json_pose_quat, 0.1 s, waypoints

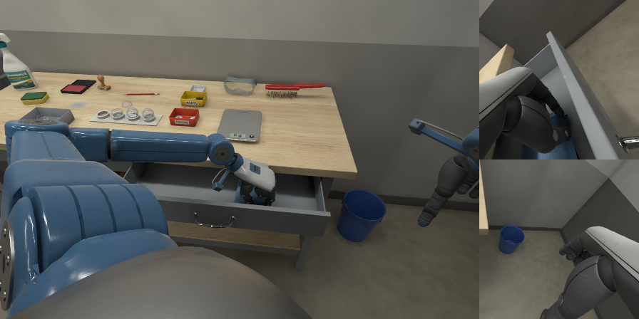R 699 83 1038, 0 0 -100, 100 0 0, 136, tips 21 -16 175, 30 148 177, 6 149 178, -18 150 173, -40 147 146. L 522 491 761, 6 2 -100, -75 66 -3, 10, tips 21 -44 176, 22 -88 178, 9 -62 106, -14 -57 94, -30 -55 85. Camera 108 70 1497, 46 59 -67, 79 -62 0
{"right": {"position": [0.699, 0.083, 1.038], "rotation": [0.000, 0.707, 0.707, -0.001], "gripper": 0.136, "thumb": [0.021, -0.016, 0.175], "index": [0.030, 0.148, 0.177], "middle": [0.006, 0.149, 0.178], "ring": [-0.018, 0.150, 0.173], "little": [-0.040, 0.147, 0.146]}, "left": {"position": [0.522, 0.491, 0.761], "rotation": [0.033, -0.410, 0.912, -0.002], "gripper": 0.010, "thumb": [0.021, -0.044, 0.176], "index": [0.022, -0.088, 0.178], "middle": [0.009, -0.062, 0.106], "ring": [-0.014, -0.057, 0.094], "little": [-0.030, -0.055, 0.085]}}

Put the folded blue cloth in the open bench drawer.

{"right": {"position": [0.699, 0.084, 1.038]}, "left": {"position": [0.523, 0.490, 0.748], "rotation": [0.030, -0.402, 0.915, 0.002], "middle": [0.009, -0.061, 0.106], "little": [-0.030, -0.056, 0.085]}}
